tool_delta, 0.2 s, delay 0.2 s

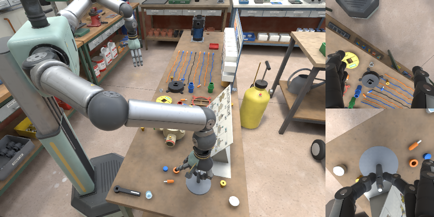R 114 711 396, 0 100 1, -82 0 57, 9, tips 0 -15 144, 23 87 142, 0 12 146, -23 78 145. L -213 570 1193, 0 100 1, -29 -1 96, 126, tips 0 76 145, 23 -74 147, 0 -74 147, -23 -74 147. Base. Camera 857, -3 65 76, 100 5 0

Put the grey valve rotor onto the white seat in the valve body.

R454553442499500494491t500522488i500502499m500466479r500500500 L500501500500500500500
